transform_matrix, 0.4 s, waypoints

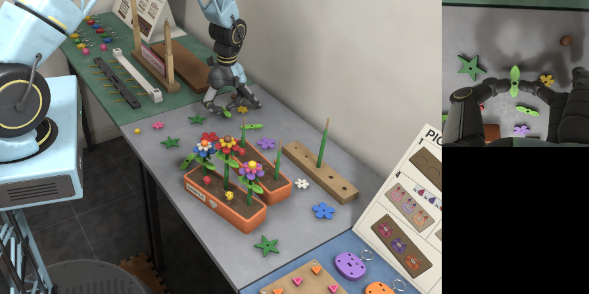R 591 368 23, 0 0 -100, 96 28 0, 12, tips 0 -20 158, 30 114 165, 0 16 160, -30 113 167. Camera 276 -736 794, 21 75 -63, 97 -25 2
matrix: -0.281 0.960 -0.004 0.591 0.960 0.281 0.003 0.368 0.004 -0.003 -1.000 0.023; gripper: 0.012; thumb: 0.000 -0.020 0.158; index: 0.030 0.114 0.165; middle: 0.000 0.016 0.160; ring: -0.030 0.113 0.167

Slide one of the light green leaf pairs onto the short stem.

matrix: -0.281 0.960 -0.004 0.594 0.960 0.281 0.003 0.324 0.004 -0.003 -1.000 0.089; gripper: 0.000; thumb: 0.000 -0.017 0.156; index: 0.030 0.103 0.172; middle: 0.000 0.011 0.158; ring: -0.030 0.112 0.168
